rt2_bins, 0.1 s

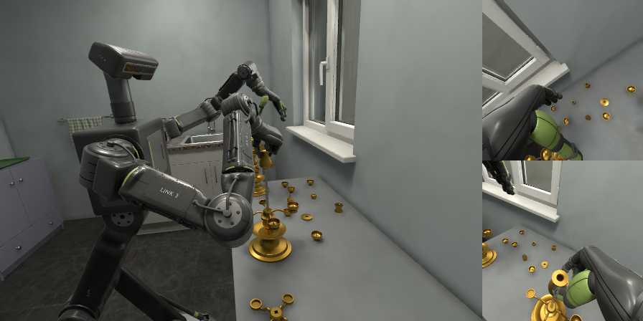R 450 -20 368, -5 45 -89, 98 18 3, 9, tips 16 29 124, 16 62 125, 7 45 63, -10 43 56, -22 42 51. L 528 256 449, -10 -3 -100, -100 -3 10, 96, tips 15 12 123, 21 -106 124, 4 -106 125, -13 -107 122, -28 -104 102. Base. Camera 321 -762 572, 6 96 -28, 99 -9 -8

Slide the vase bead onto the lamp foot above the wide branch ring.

0 128 128 124 128 128 128 255 128 128 128 128 128 128 128 128 128 128 128 128 128 128 128 128 128 128 128 128 128 0 128 128 128 128 128 128 128 128 128 128 128 128 128 128 128 128 128 128
